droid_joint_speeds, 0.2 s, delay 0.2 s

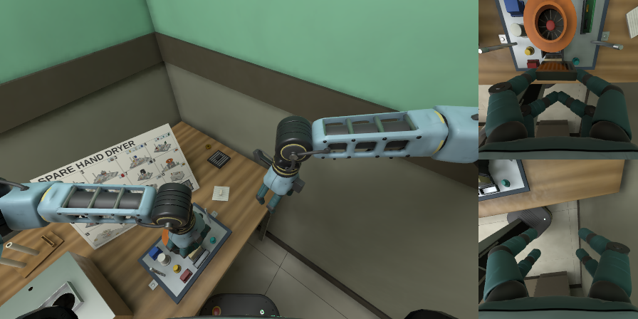R joints 100 38 -109 119 -89 76 -55, 384 -100 1070, 0 0 -100, 70 -71 0, 58, tips 18 -38 130, 19 37 131, -19 37 131, -19 -37 131. L joints 67 50 -98 135 -119 83 49, 291 131 984, 0 1 -100, 79 -62 0, 48, tips 19 29 130, 19 -35 131, -19 -5 124, -19 4 124. Torso joints 847. Base. Camera 130 1 1542, 63 0 -78, 1 -100 0

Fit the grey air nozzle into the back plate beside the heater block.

[0.00, 0.00, 0.00, 0.00, 0.00, 0.00, -0.01, 0.47, 0.000, 0.000, 0.000, 0.000, 0.000, 0.000, 0.000, 0.000, 0.000, 0.000, 0.000, 0.000, -0.21, -0.13, -0.19, -0.34, -0.30, -0.26, -0.01, 0.70, 0.000, 0.000, 0.000, 0.000, 0.000, 0.000, 0.000, 0.000, 0.000, 0.000, 0.000, 0.000, -0.001, 0.000, 0.000, 0.00]
